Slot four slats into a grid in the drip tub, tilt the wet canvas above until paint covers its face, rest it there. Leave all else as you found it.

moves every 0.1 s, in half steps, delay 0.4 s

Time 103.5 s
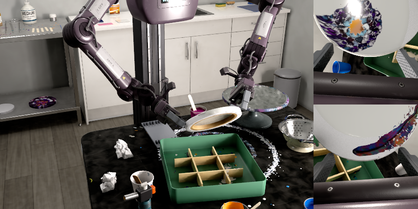C524 R524653541570534437463442428110e428572576 L566643546467557425476572565110e621563654

R518494510498498498500 L481498502503510497500
R519494508499496496500 L481498502501512496500
R519494508501496496500 L481498504501512496500
R519494508501496496500 L481498504503510497500
R519494508499496496500 L481498504503510497500
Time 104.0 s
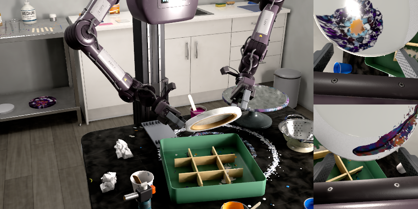C524 R525653542568533434458444429110e430574577 L566642545467560427481572567110e621561653

R517494508499496496500 L481498502503510497500
R517492508499496496500 L481498502503510497500
R519492508499496496500 L481498502503510497500
R519494508500496498500 L483498504503510497500
hold
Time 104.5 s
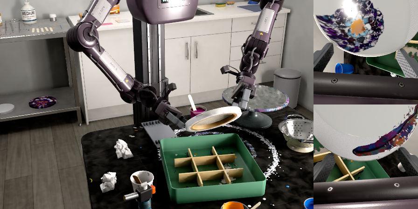C524 R525654543567531433454446429110e431576578 L566642544467561428486572568110e621559652

R515492505498494500500
R515492505
hold
hold
hold
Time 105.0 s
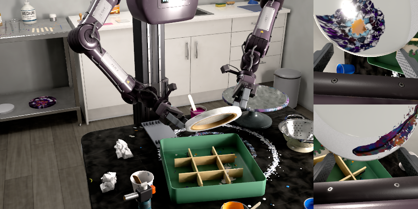C524 R526654543567530432451448430110e432578579 L566641544467563430490571569110e621558650

hold
R519494506499496496500 L481500504503510497500
R523494509502500492500 L481496502506514493500
R523494509502500492500 L479496502506514493500
R521494509500498492500 L479498504506512493500
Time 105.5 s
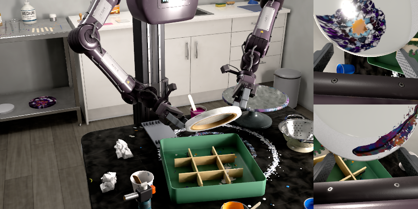C524 R526654544567530432451449430110e432578579 L566641544467563430490571569110e621558650

R521494509499498494500 L478500506503510495500
R521492507499496494500 L478498506503510495500
R519492506501496494500e514500493 L480500506505510497500
R519492506501496496500 L480500506505510497500
R520490504499496496500 L481500504505510497500
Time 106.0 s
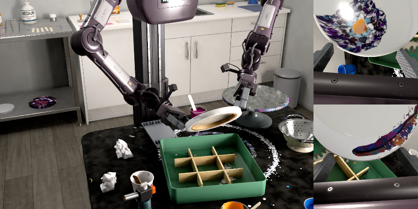C524 R527655545566527430445453431110e433581581 L567640543468567433496570572110e620555648

R520490504499496496500 L478502506505510497500
R520492504499496496500 L480502508503508497500
R520492504499494496500 L480502508503508497500
R520490504499494496500 L480502508505508497500
R518490504499496496500 L480502508505508497500e488490479
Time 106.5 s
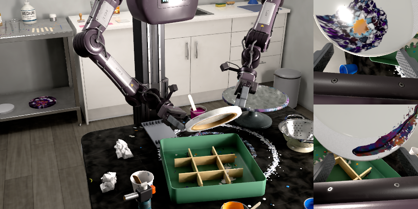C524 R528656545565526428441457431110e435583581 L567638542469570435502568573110e620553646

R518490504 L480502508505510497500
R518490504499496496500 L480502506
R520490504 L480504508505508497500
R520488504499494496500 L480502508505508497500
R518490504499494496500 L480502508505508497500
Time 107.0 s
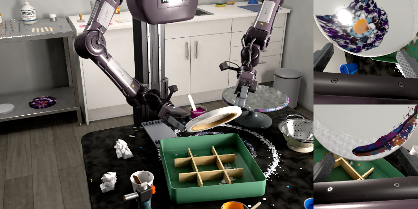C524 R528657546564525428439460432110e436584582 L567638542471572437505567574110e619551645

R518490502499494496500
R518490502499496496500 L480502508505508497500
R520490504499496496500 L480502508505508497500
L480504508505508497500
R518488504499494496500 L480504508504508499500
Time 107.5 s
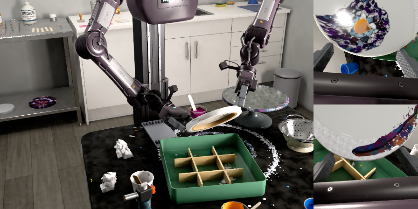C524 R529657547564524427437463432110e437585583 L567637542473574438508566575110e618549643

R518488502 L480504508504508499500
R518488502499496496500 L482502508505508497500
R520490502 L482504508505508497500
R518490502499496496500 L480504508504508499500
R518488504 L479504510506508499500
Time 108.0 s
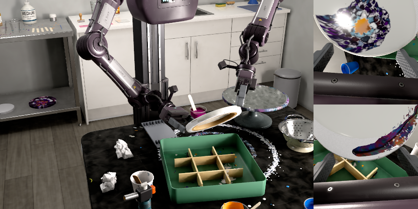C524 R530657547564523427435467432110e437586584 L566636541474576440511564576110e618548642

R518488504499494496500 L481504510507508497500
R518488502499494496500 L481506510
R518488502 L482506508505508497500
R518488502497494495500 L482504508
R518490502499494496500 L481504510507508497500
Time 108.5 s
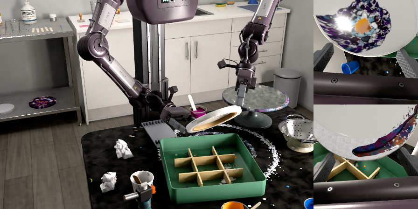C524 R530657547564523427433470432110e438587584 L566635541476577441513562577110e617547641

R518488502499494496500
R518488502 L482504508505506497500
R518488502499496496500 L482506508505506497500
R518488502 L481504510507508497500
R518486502499494496500
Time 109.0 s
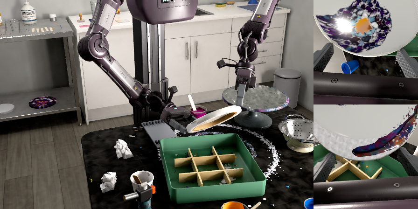C524 R531658548565522427432473432110e438588585 L566635541477579443516561578110e616546639

R518486502 L483506511506506499500
R518488502497494495500 L482506508507506497500
R518488502499496496500 L482506508
R518488502499496496500 L481506510505508497500
R518486502499494496500 L481504510
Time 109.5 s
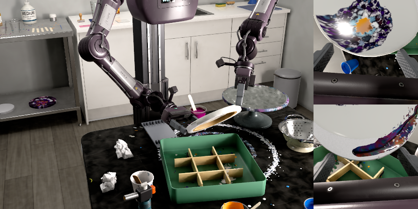C524 R531658548565522427431476431110e438588585 L566634541479581445518559579110e615544638

L481506510506506499500
R516486501497494497500 L481506510506506499500
R518488502499494496500 L481506510507506497500
R518488502499494496500
R518486500499494496500 L482506508506506499500
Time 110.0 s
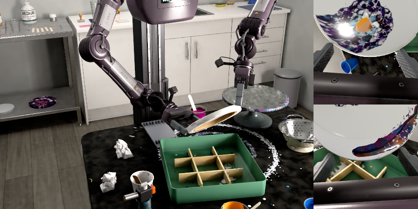C524 R532658549565522427430480431110e439589586 L566634541482582446520557580110e614543637

L481506510506506499500
R516486501497494495500 L481506510506506499500
R518486502497494495500 L483506511506506499500
R518484502499494496500 L483506511506506499500
L484506509507506497500
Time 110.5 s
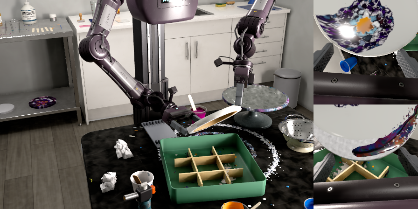C524 R533658549566522428430483431110e439589586 L566633541484584448521554581110e613542635

R516486499497494495500 L484506509
R516486499497494495500 L483506511506506499500
R516486499498494498500 L483506511506506499500
R516486499498496498500e511494488 L483506511506506499500
R516484499499496496500 L483506511506506499500
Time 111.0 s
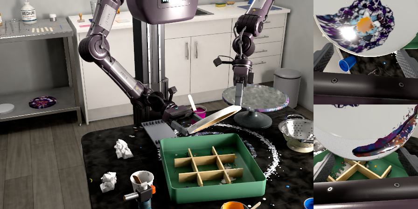C524 R533658550566522429430486430110e439589586 L566633540486586450522552583110e612541634

R516484499 L483506511506506499500
R516484499497494495500 L483506511506506499500
R516486501499494496500 L483506511506504499500
R516486501499494496500 L483506511509504498500
R516484499
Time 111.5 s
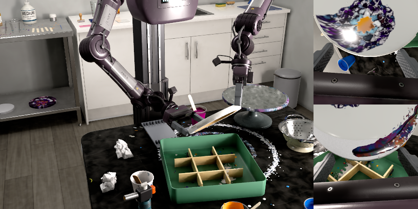C524 R534659550567522429429489430110e439589586 L566632540488587452523549584110e611541633

R516484499497494495500 L484506509506506499500
R516484499499494496500 L485508511506506499500
R516486499 L483508511506506499500
R516484499498494498500
R516484501499494496500 L483506513508506500500
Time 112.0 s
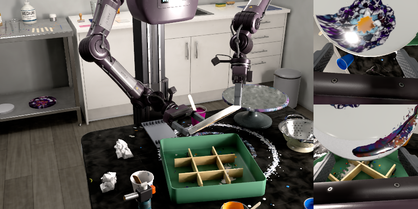C524 R534658551568522430429492430110e439589586 L566632540490589455524546585110e609540631

L483506513508504500500
R516486499497494495500
L485508511506504499500
R516484499
L485508511506506501500
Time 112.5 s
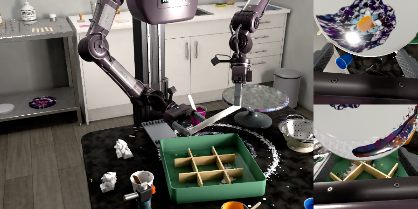C524 R534658551569523431430496429110e438588585 L566631540492590457524544586110e608539630

hold
hold
hold
hold
R516484499499494496500 L483508511508504500500
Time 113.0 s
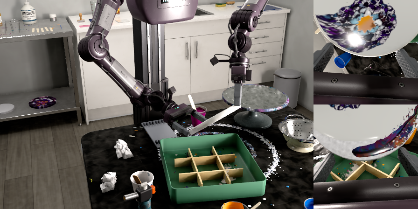C524 R535658552569523431430498429110e438588586 L566631540493591458524542587110e606539629

R518482502503492495500 L483508513511504498500
R518482502501492494500 L483506513511504498500
R518482502501494494500 L483508513510504500500
R516482499499494496500 L483508513510504500500
R516482499499494496500 L483508511508504500500
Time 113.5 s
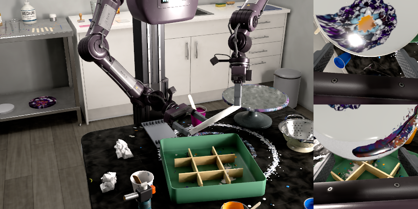C524 R535658552569523432430499428110e438588585 L566631541494591459524541588110e606538628

R516482499499494496500 L485510513508504500500
R516482499499492496500 L485508513508504502500
L485508513508504502500
R519482498497494495500 L485508511508504502500
R518480500497494495500 L485508511508504502500
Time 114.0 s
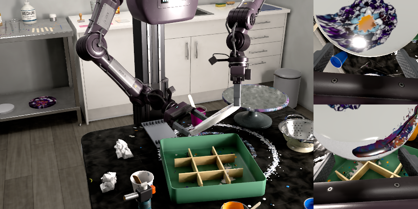C524 R535658553571525434431504428110e437587585 L565631541497593464524536590110e603538626

R516480499499494496500 L485508511508504502500
hold
R517482497497494495500 L485508513506504501500
R517482497497494495500 L485508513508504502500
R517482497497494495500 L485508511508504502500
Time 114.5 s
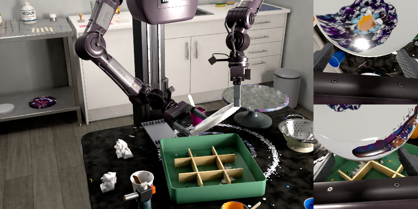C524 R535658554572526436432508427110e436586584 L565630541498594467523533592110e601537625

R517480497497494495500 L485510511508504502500
R516480499497494495500 L485510513
R516480499497494497500 L485508513506502501500
R517482497498494498500 L485508513508502502500
R517482497499494496500
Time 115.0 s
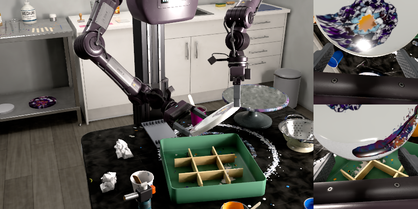C524 R535658554573527438433510426110e435585584 L565630541499595469522530593110e599537623

R515482497497494495500 L485510513508504502500
R517480497497494495500
R517480497497494495500 L487508514508502502500
R517480497497494495500
R515482497497494495500
